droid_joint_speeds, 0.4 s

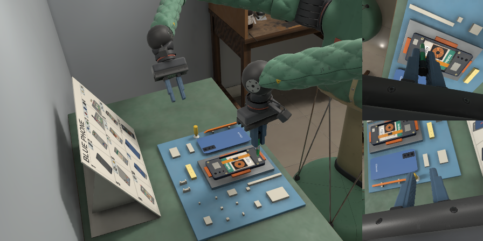R joints 108 59 -104 110 -58 48 -34, 765 -188 158, 19 68 -71, 96 -26 0, 24. L joints 129 33 -127 114 116 -67 147, 689 107 120, 0 0 -100, 99 -13 0, 12. Torso joints 539. Camera 1265 716 829, -39 -70 -60, -83 55 -10

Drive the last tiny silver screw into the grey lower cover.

[0.00, 0.00, 0.00, 0.00, 0.00, 0.00, 0.00, 0.78, 0.00, 0.00, 0.00, 0.00, 0.00, 0.00, 0.00, 1.00, 0.000]
